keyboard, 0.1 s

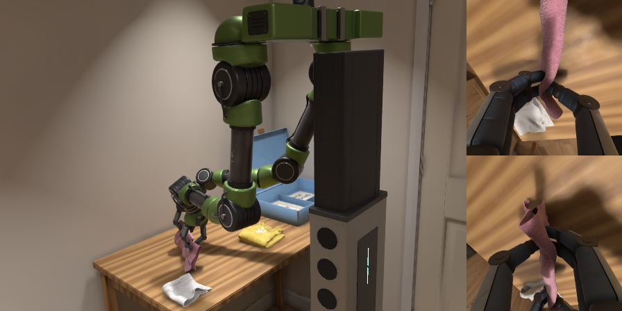R -236 691 1564, -17 98 -5, 94 18 29, 0, tips 0 -5 141, 12 6 144, -12 6 144. L -194 692 1428, -23 97 0, 93 22 29, 0, tips 0 5 141, 12 -7 144, -12 -5 144. Base. Camera 782, -1 24 97, 100 5 0

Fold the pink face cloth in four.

R> d6 f5 w3 j1 L> d6 f4 w3 j1
